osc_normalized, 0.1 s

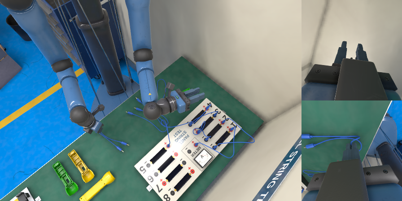R 437 -136 48, 1 12 -99, -71 -69 -10, 2. L 513 352 288, -7 100 -5, -94 -9 -33, 27. Base. Camera 809 32 1011, -41 14 -90, 32 95 -1

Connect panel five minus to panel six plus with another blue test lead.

[-0.016, -0.009, -0.058, -0.022, 0.035, 0.000, 0.99, 0.000, 0.000, 0.000, 0.000, 0.000, 0.000, 0.42, 0.000, 0.000, 0.000]
